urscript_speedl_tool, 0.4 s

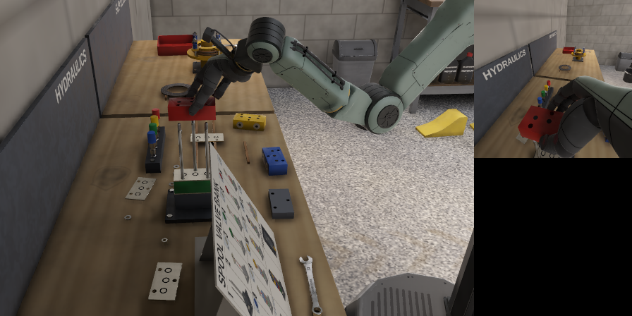R -97 431 1006, -58 82 -4, -5 2 100, 49, tips 19 21 149, 31 89 150, 8 89 150, -14 52 67. Base. Camera 733, 0 50 87, 100 -1 0

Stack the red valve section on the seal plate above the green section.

speedl(in_tool([-0.009, 0.000, 0.009, 0.00, 0.02, -0.11]), a=5)
rq_move(178)
set_thumb([0.000, 0.000, 0.000])
set_index([0.000, 0.000, 0.000])
set_middle([0.000, 0.000, 0.000])
set_ring([0.000, 0.000, 0.000])
set_base([0.000, 0.000, 0.000])
